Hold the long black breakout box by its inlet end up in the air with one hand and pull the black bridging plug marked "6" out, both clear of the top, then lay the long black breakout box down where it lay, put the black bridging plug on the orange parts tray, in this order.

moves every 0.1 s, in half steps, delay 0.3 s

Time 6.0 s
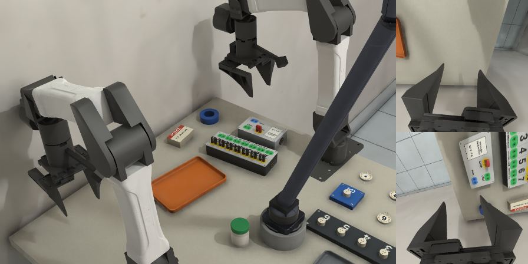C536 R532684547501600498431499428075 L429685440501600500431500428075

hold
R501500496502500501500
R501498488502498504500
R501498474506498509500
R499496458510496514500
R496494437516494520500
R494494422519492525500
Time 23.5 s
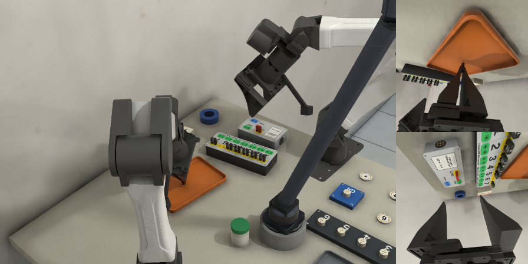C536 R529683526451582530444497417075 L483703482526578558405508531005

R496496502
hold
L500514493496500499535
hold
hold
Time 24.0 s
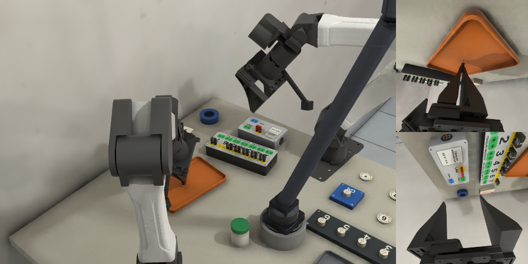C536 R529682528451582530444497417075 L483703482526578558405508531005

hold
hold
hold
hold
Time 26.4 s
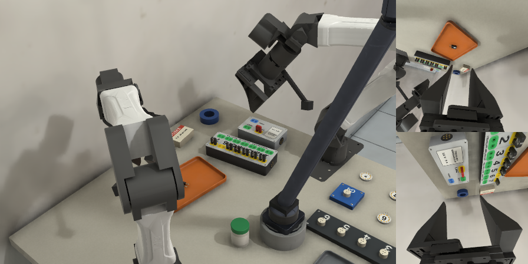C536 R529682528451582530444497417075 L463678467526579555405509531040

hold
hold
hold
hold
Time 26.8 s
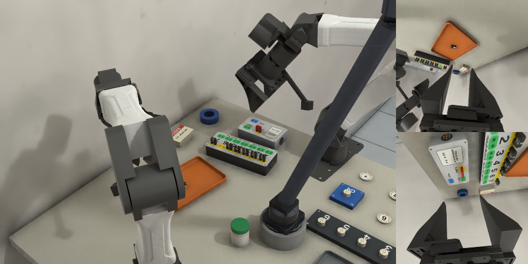C536 R529682528451582530444497417075 L463678467526579556405509531040

hold
hold
hold
hold
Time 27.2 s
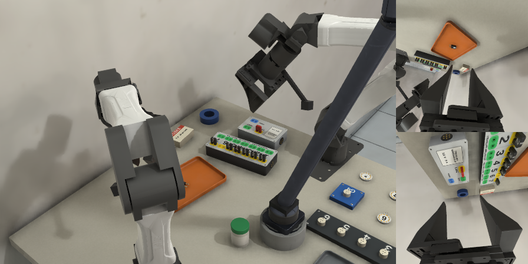C536 R529682528451582530444497417075 L463678467526579556405509531040

hold
hold
hold
hold
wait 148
done
